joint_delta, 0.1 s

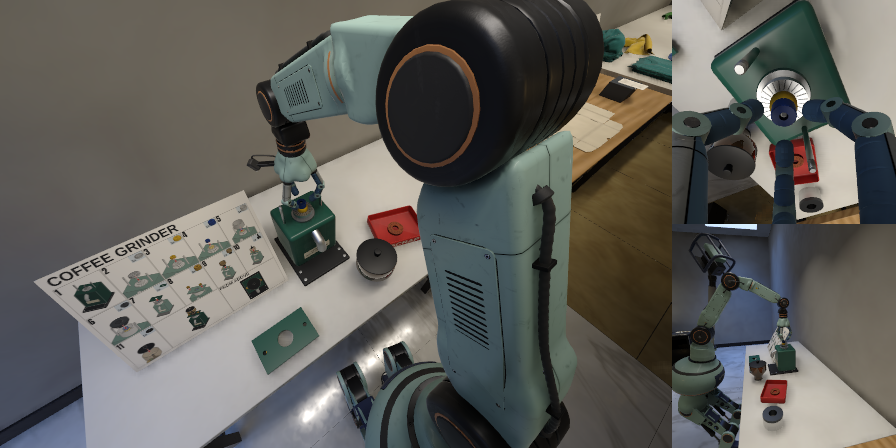R joints -12 17 92 -3 61 61, 480 105 986, 0 0 -100, 68 -73 1, 39, tips 0 -28 147, 23 13 146, -24 14 147. Torso joints 213. Base. Head -22 53. Camera 44 183 1452, 55 -22 -80, -37 -93 0

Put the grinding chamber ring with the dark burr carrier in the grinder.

R537482512508505455556t500471500i527516500m474514500 B500500500
